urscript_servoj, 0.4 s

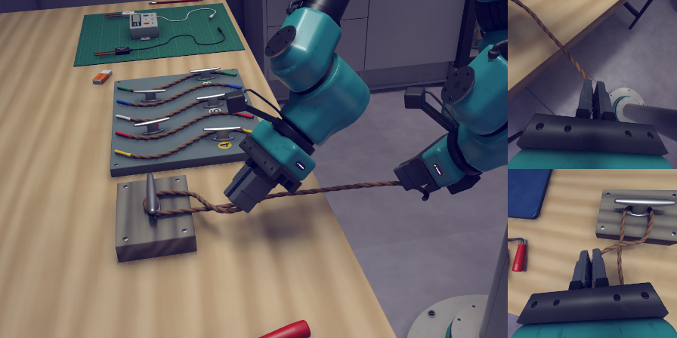R joints -22 59 71 97 -29 81, 794 65 926, 76 2 -65, 2 -100 0, 6. L joints -2 34 115 63 27 53, 535 105 904, 26 -68 -68, -93 -36 0, 6. Camera 1045 661 1383, -35 -77 -54, -90 43 -3
servoj([-0.3882, 1.0299, 1.2450, 1.6989, -0.5016, 1.4154]) # right
rq_move(238) # right
servoj([-0.0364, 0.6020, 2.0152, 1.1040, 0.4632, 0.9303]) # left
rq_move(238) # left

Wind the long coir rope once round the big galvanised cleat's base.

servoj([-0.3859, 1.2322, 0.8475, 1.9411, -0.6303, 1.1822]) # right
rq_move(255) # right
servoj([-0.1340, 0.6731, 2.0621, 1.3505, 0.4020, 0.7142]) # left
rq_move(255) # left
